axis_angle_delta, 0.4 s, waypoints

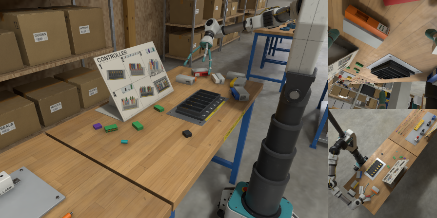R 560 -307 960, -8 68 -73, -100 -8 4, 175, tips 0 -96 200, 83 48 200, -83 48 200. Base. Camera -15 967 1398, 48 -74 -48, -83 -55 2

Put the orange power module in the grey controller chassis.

position: 0.3 0.6 -1.2; rotation: -0.59 -0.23 -0.77 0.5; index: 0.0 0.0 0.0
base: 0.0 0.0 0.0
